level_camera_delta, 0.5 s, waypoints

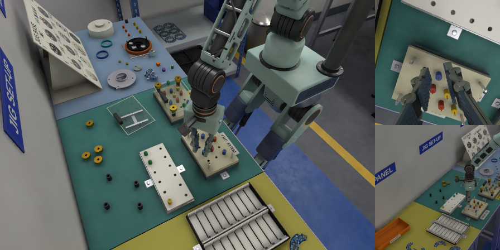R 45 665 463, 0 100 0, -90 0 43, 25. Base. Camera 756, 0 77 64, 100 0 0

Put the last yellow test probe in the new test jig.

R405510356500500500500 B500500500
